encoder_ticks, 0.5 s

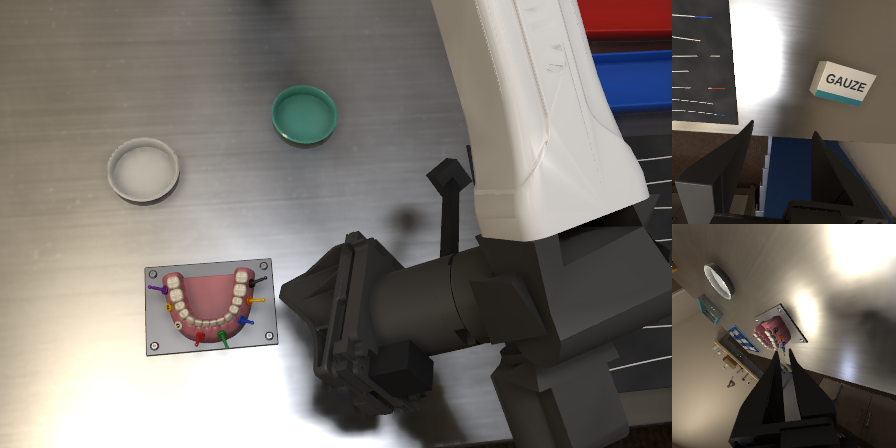R joints 22 42 72 83 135 47, 426 -258 55, 7 -73 -68, 34 66 -67, 14. L joints 1 26 74 81 91 1, 399 297 114, -2 2 -100, 1 100 2, 75. Camera 566 -287 564, -36 10 -93, 1 99 11
2296,2531,2863,2987,3583,2583,14,2060,2349,2886,2973,3085,2055,75

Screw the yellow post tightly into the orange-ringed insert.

2234,2381,2859,2919,3316,2137,14,2060,2349,2886,2973,3085,2055,75
